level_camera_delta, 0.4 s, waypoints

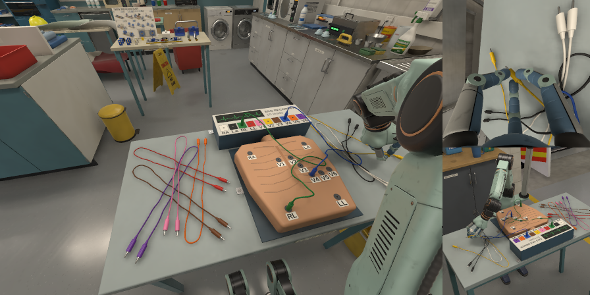R 572 433 392, 61 79 -7, -78 61 9, 12, tips 0 -20 147, 11 1 146, -11 1 146. Base. Head -13 46. Camera 484, 0 72 70, 100 0 0

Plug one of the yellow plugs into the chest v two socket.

R453451495507541527488t500500500i482498491m517498492 B500500500 E500500
